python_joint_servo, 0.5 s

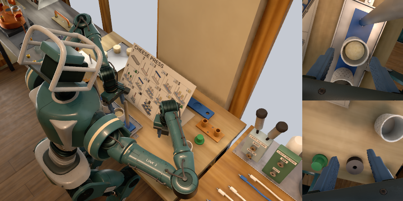R joints 106 81 -98 139 98 -93 28, 290 -291 132, -1 0 -100, 50 -87 -1, 51. L joints 106 19 -99 134 93 -67 31, 247 -6 120, 2 -19 -98, -99 -12 0, 64. Torso joints 312. Base. Camera -215 -710 1213, 43 44 -78, 71 -70 0
right.servo_j([1.846, 1.420, -1.717, 2.420, 1.703, -1.631, 0.483])
right.gripper.move(0.051)
left.servo_j([1.858, 0.330, -1.724, 2.337, 1.631, -1.177, 0.547])
left.gripper.move(0.064)
torso.move(0.312)
base.move(0.000, 0.000, 0.000)

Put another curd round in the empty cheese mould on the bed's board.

right.servo_j([1.849, 1.420, -1.715, 2.420, 1.707, -1.634, 0.483])
left.servo_j([1.942, 0.627, -1.695, 2.256, 1.848, -1.361, 0.252])
torso.move(0.311)
